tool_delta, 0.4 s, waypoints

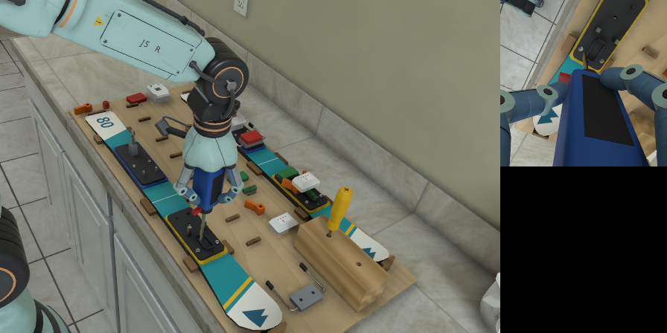R -4 555 607, 2 100 3, 79 -3 61, 38, tips 0 -22 143, 31 7 145, -18 20 144. Base. Camera 750, 8 62 78, 99 -13 0

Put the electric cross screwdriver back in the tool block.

R443559450500499508485t500535476i449479459m540469460 B500500500
